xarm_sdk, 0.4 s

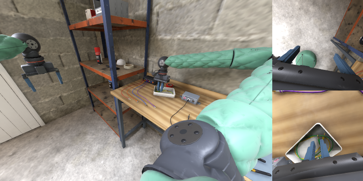R 368 -690 34, -5 11 -99, 99 -11 -6, 17. L 793 -119 159, 0 0 -100, 0 -100 0, 110. Camera 115 -76 390, 55 -67 -50, -77 -63 0
right.set_servo_cartesian([368.5, -689.7, 34.0, -176.5, -5.9, 83.6])
right.set_gripper_position(128)
left.set_servo_cartesian([792.9, -119.1, 158.6, -179.9, 0.1, 0.0])
left.set_gripper_position(850)

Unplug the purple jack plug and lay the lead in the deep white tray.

right.set_servo_cartesian([384.8, -700.2, 78.4, -172.3, -4.8, 46.7])
right.set_gripper_position(98)
left.set_servo_cartesian([792.8, -118.8, 158.7, -179.9, 0.1, 0.0])
